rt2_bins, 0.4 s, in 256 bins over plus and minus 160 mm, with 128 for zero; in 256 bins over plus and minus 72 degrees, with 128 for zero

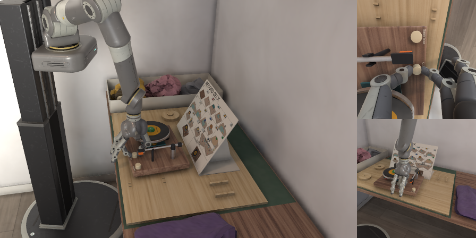R 378 -170 76, -1 0 -100, -96 -28 1, 16, tips 0 -20 174, 30 95 176, 0 20 177, -30 95 176. Base. Camera 602 -1379 959, -3 87 -50, 100 5 3

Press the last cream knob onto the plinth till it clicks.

0 128 128 127 128 128 128 252 128 128 128 128 128 128 128 128 128 128 128 128 128 128 128
